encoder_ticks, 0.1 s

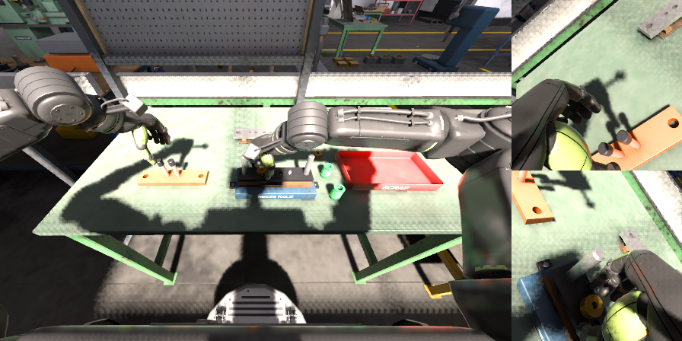R joints 98 34 -90 120 67 -69 58, 431 -15 79, 0 0 -100, 83 56 0, 42, tips 15 18 124, 21 75 125, 3 75 125, -13 75 121, -28 77 109. L joints 97 71 -80 120 76 -76 50, 459 269 128, 0 -7 -100, -100 5 0, 66, tips 15 -6 124, 21 -87 126, 4 -87 125, -12 -88 122, -28 -89 109. Torso joints 324. Base. Head 0 48. Camera 101 1 441, 67 0 -74, 0 -100 0
3158,2430,1028,3410,2812,1262,2708,42,15,18,124,21,75,125,3,75,125,-13,75,121,-28,77,109,3155,2852,1140,3418,2912,1187,2616,66,15,-6,124,21,-87,126,4,-87,125,-12,-88,122,-28,-89,109,324,0,0,2048,2049,2593

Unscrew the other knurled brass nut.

3175,2409,1016,3416,2790,1221,2804,41,15,19,124,21,75,125,3,75,125,-13,75,121,-28,78,109,3157,2852,1141,3418,2913,1185,2615,66,15,-7,124,21,-87,126,4,-88,125,-12,-87,122,-27,-89,109,323,0,0,2048,2048,2592
